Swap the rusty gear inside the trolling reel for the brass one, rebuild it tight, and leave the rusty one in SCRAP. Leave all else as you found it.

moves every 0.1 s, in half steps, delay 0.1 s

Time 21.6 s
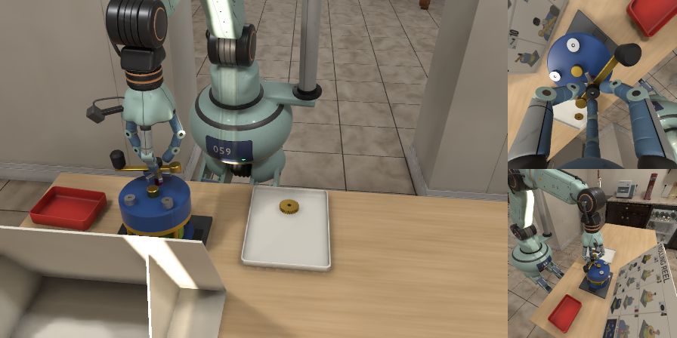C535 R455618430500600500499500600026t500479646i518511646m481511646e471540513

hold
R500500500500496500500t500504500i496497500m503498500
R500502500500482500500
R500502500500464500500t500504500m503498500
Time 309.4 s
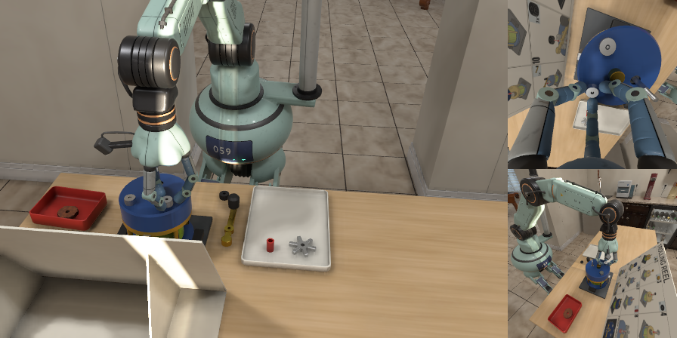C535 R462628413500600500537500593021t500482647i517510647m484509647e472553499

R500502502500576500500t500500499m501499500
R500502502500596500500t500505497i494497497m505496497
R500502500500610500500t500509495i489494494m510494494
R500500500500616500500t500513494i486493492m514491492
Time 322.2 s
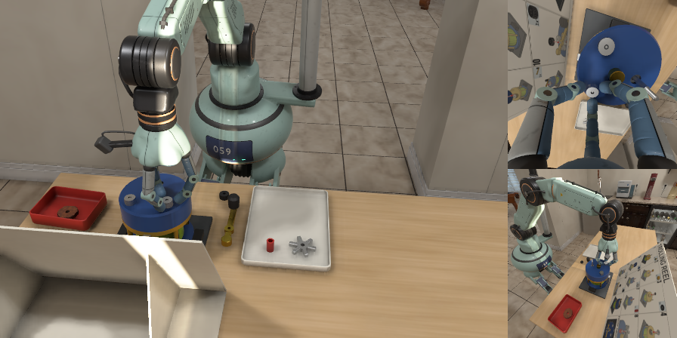C535 R462628413500600500534500594025t500479647i518511646m482510646e473553499

hold
R500502500500518500500t500506500i496497500m504498500
R500504500500538500500
R500502500500560500500t500506500m504498500
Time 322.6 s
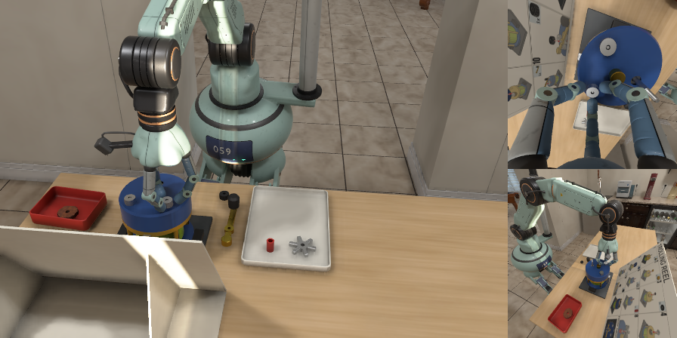C535 R462628413500600500538500593024t500481647i517510646m483510647e473553499

R500500500500580500500t500501500i499500500m504497500
R500500502500600500500t500503499i498499499m501499499
R500502502498612500500t500507497i492496497m506496497
R500502500498618500500t500512495i488493494m510494494
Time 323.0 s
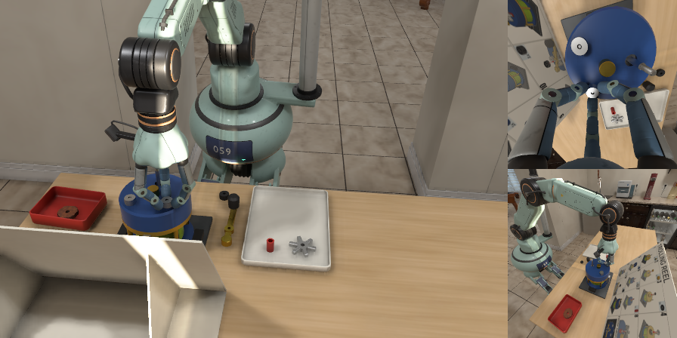C535 R462628413500600500582500557018t500483648i516509647m486508647e473553499

R500500500500616498500t500513493i486492492m513492492
R500500500500618498500
R500500502500618500500t500512494
R502498502498620500500m512493494
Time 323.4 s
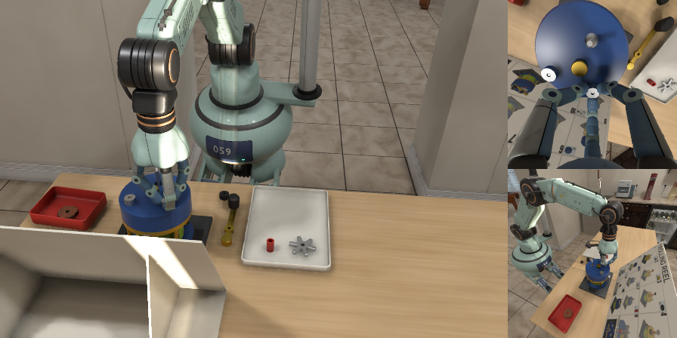C535 R462629413500600500596500472015t500485647i514508646m487508646e472553499

R502498500498618500500
R502498500500620500500
R502500500500618500500
R502500500498618500500
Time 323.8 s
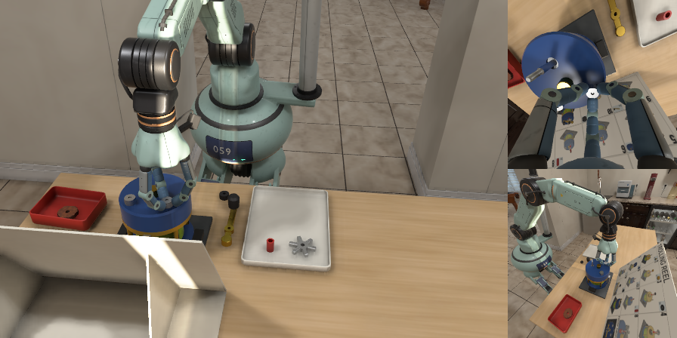C535 R462629413500600500537500407015t500485647i514508646m487508646e472554499

R502498500498618500500i488491493m512492493
R500498500498618500500
R500500500498618500500
R502500500498616498500
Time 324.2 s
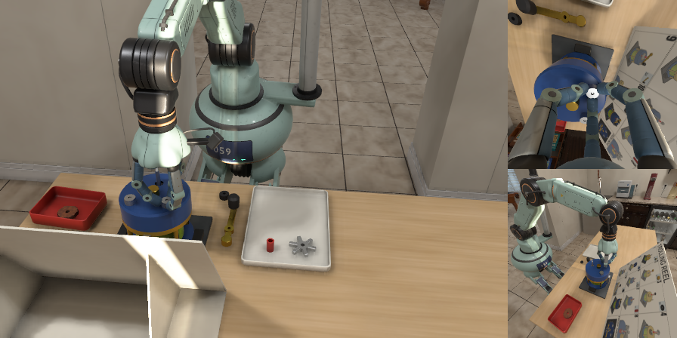C535 R462629413500600500451500413015t500485647i514508646m487508646e473553499

R502500500498618498500
R500500500500618500500
R500500500500620500500
R500500500498620500500
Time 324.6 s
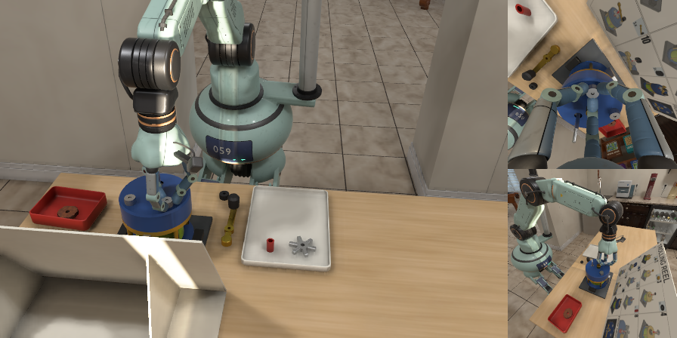C535 R462629414500600500401500483015t500485647i514508646m487508646e472553499

R500498500498618500500
R500500500500618500500
R500500500500618500500
R500498500498620500500
